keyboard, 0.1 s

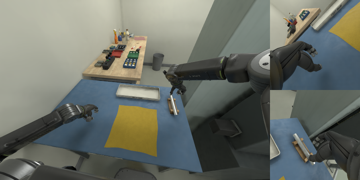R 271 446 419, -11 99 -3, 96 11 26, 40, tips 13 13 105, 20 66 105, 5 66 105, -8 34 56, -18 33 50. L -268 530 306, 0 100 0, -16 0 -99, 34, tips 13 -16 105, 20 -63 105, 5 -63 105, -8 -33 55, -18 -33 50. Base. Camera 605, 0 70 71, 100 0 0

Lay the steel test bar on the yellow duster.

R> d5 f13 w1 e3 j1 x1 L> x1
